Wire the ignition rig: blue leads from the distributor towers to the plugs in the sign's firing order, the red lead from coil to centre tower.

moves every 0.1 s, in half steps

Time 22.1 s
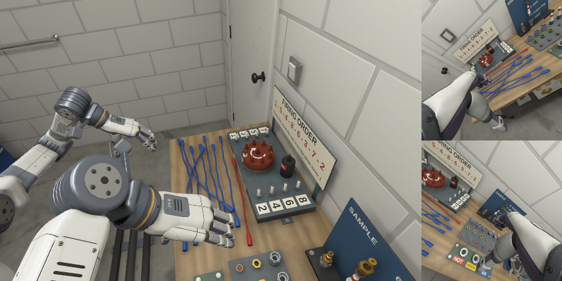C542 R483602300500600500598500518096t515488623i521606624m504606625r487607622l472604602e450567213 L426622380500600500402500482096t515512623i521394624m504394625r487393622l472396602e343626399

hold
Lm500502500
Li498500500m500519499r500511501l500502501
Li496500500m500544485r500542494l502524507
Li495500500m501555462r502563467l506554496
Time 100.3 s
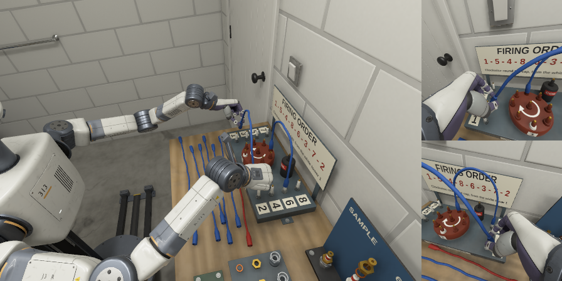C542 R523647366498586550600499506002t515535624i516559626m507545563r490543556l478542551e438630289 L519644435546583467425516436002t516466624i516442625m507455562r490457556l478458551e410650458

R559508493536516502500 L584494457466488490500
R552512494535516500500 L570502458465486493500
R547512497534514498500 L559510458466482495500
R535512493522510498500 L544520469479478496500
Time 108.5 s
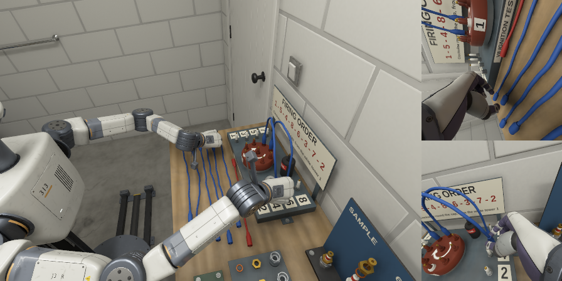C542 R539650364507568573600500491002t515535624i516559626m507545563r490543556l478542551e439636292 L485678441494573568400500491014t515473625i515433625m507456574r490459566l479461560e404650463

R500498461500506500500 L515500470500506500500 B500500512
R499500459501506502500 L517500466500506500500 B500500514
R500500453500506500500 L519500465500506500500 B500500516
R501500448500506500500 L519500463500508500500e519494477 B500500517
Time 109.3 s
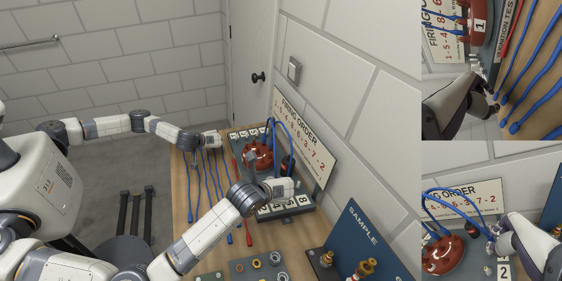C542 R538650363507568573600500491002t515535624i516559626m507545563r490543556l478542551e443639287 L485678441493573568400499491014t515473625i515433625m507456574r490459566l479461560e402649460

R501500432500510500500 L527500448499510498500 B500500523
R500500430500510500500e487500447 L526500447499510498500 B500500523
R501500427500510500500e485496444 L527500444500510500500 B500500524
R499500426500510500500e484502447 L527500444500510500500 B500500524
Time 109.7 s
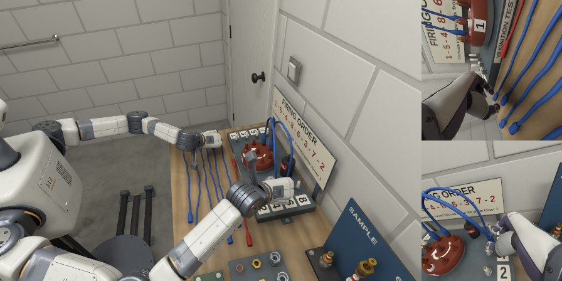C542 R539650363507568573600500491002t515535624i516559626m507545563r490543556l478542551e445639284 L485678441494573568400500491014t515473625i515433625m507456574r490459566l479461560e400649458

R501500427501510502500e482506450 L528500446500510500500 B500500524
R499500426501510502500e480504447 L528500446500510500500 B500500525
R499500426500510500500 L529500443500510500500 B500500525
R499500426500510500500 L528500441500512500500 B500500525
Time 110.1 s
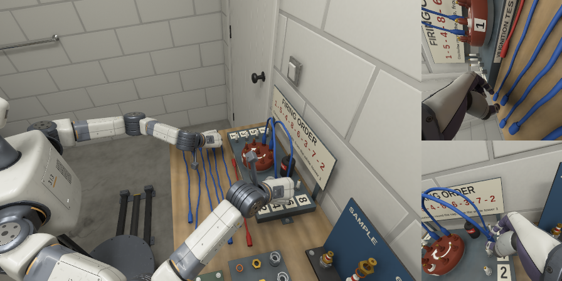C542 R539650363507568573600500490002t515535624i516559626m507545563r490543556l478542551e447640282 L485678441494573568400500491014t515473625i515433625m507456574r490459566l479461560e397649455

R499500428500510500500 L527500444500512500500 B500500524
R501500427500510500500 L526500447500510500500 B500500524
R500500430500510500500 L526500447500510500500 B500500523
R501500432500508500500 L526500447502510499500 B500500522
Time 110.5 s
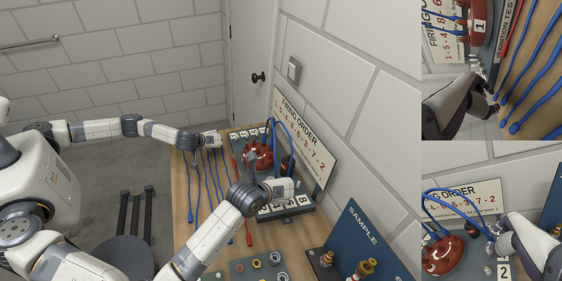C542 R539650363507568573600500490002t515535624i516559626m507545563r490543556l478542551e448641280 L485678441494573568400499492014t515473625i515433625m507456574r490459566l479461560e395648451

R500500434500508500500 L526500450502508499500e519490465 B500500522
R500498437500508500500 L525500452499508498500 B500500521
R499500440500508500500 L523498456499508498500 B500500520
R499500444500508500500 L519500458500508500500 B500500519
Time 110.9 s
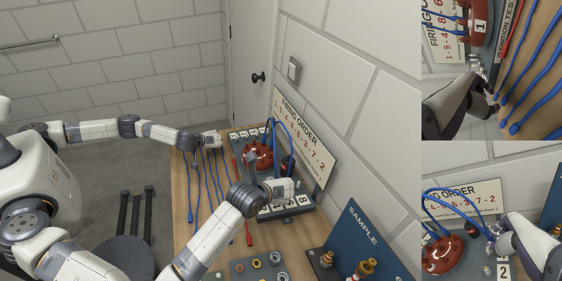C542 R538650363507568573600500491002t515535624i516559626m507545563r490543556l478542551e449640278 L485678441494573568400500491014t515473625i515433625m507456574r490459566l479461560e393647448

R500500449500508500500 L518500461500508500500 B500500517
R500500453500506500500e485490467 L518502464500508500500 B500500516
R502500457500506500500 L518500468500506500500 B500500514
R501498462 L516500472500506500500 B500500513
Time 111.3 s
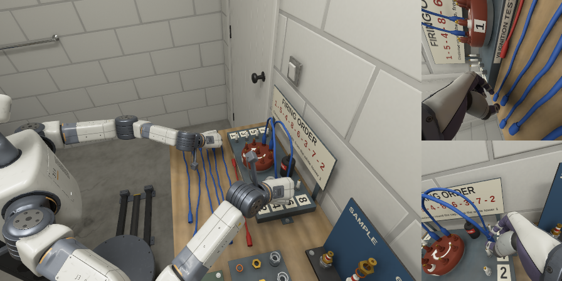C542 R539650363507568573600500490002t515535624i516559626m507545563r490543556l478542551e450639277 L486678441494573568400500492014t515473625i515433625m507456574r490459566l479461560e391646446

R501502467500504500500 L513500476 B500500511
R501500471500504500500 L511500479500504500500 B500500509
R500500477500504500500 L509500480 B500500508
R499500482 L506500487 B500500506
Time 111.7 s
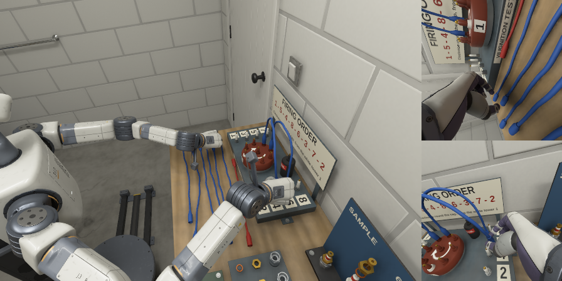C542 R539650363507568573600500491002t515535624i516559626m507545563r490543556l478542551e450639277 L485678441494573568400500491014t515473625i515433625m507456574r490459566l479461560e391646444

R498500489500502500500 L505500492500502500500 B500500504
R501500495 L502500496
R501500497 L501500497
hold
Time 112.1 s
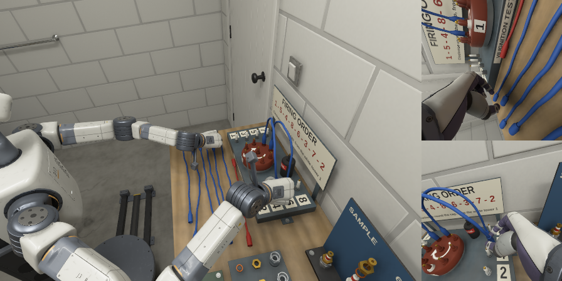C542 R539650363507568573600500490002t515535624i516559626m507545563r490543556l478542551e450638277 L486678441494573568400500492014t515473625i515433625m507456574r490459566l479461560e390646443

Rt506530486i506471486
hold
hold
hold
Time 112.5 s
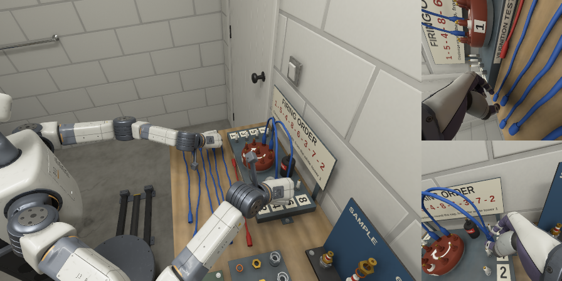C542 R538650363507568573600500490002t517535624i516559626m507545563r490543556l478542551e450638276 L486678441494573568400500492014t515473625i515433625m507456574r490459566l479461560e390646443

hold
hold
R525498494
R553494491t502530486
